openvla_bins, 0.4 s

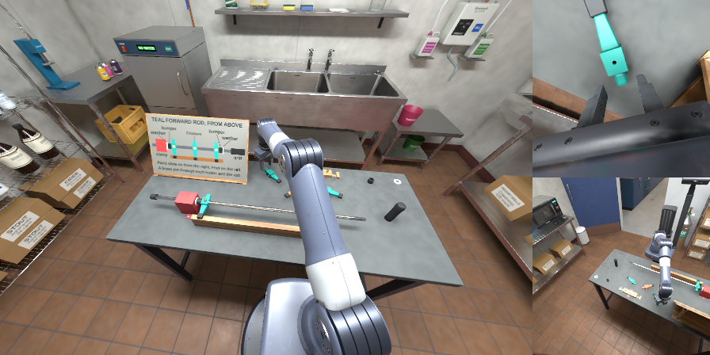R 1 -60 898, 0 67 75, -76 48 -43, 44. Base. Head 8 48. Camera 1525, 0 -67 -74

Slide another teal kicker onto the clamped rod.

129 143 143 128 128 128 102 128 128 128 128 128
